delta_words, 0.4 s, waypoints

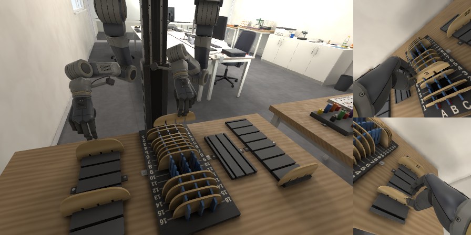R -288 415 454, 2 100 -6, 30 -6 -95, 14, tips 15 32 124, 23 62 126, 6 61 125, -10 40 66, -21 39 59. L 38 360 546, 2 100 -6, -32 6 95, 1, tips 15 -40 124, 24 -55 125, 6 -56 125, -10 -42 56, -22 -42 51. Base. Camera 517, 4 58 82, 100 -6 0

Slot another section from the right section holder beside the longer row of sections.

R left 19 down 2 away 6 tipaway 0 open 1t500500500i500500500m500500500r500500500l500500500 L left 24 down 49 away 8 tipaway 0 close 1t502483493i498509497m499507497r500500500l500500500
